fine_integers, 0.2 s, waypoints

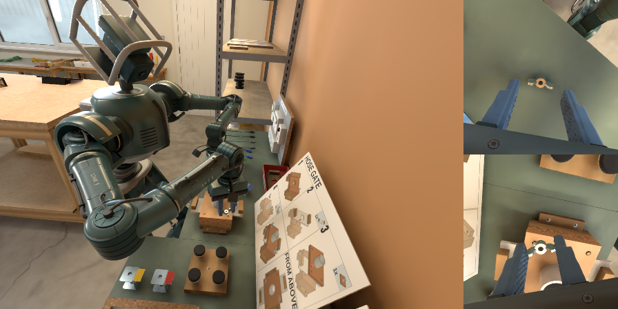R 439 -156 104, 0 0 -100, -81 -58 0, 32. L 318 88 42, 0 0 -100, -58 82 0, 50. Base. Camera 543 -616 606, -18 83 -53, 97 25 6
43862,-15568,10422,-27923,14306,27,3174,31827,8823,4226,9488,-29940,76,5001,0,0,0

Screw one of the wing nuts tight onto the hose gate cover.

44116,-14128,9942,-28708,12511,-76,29,31851,8809,4229,9486,-29940,80,5001,-16,18,0
